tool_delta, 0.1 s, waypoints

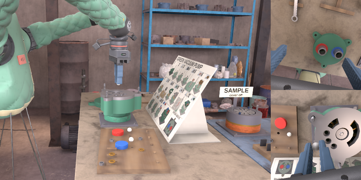R -59 204 1069, 1 100 0, -36 1 93, 14. L -83 185 1453, 0 100 0, 17 0 -99, 110. Camera 389, 1 22 98, 100 -3 0

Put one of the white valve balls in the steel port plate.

R499527531499500502495 L500500500500500500500
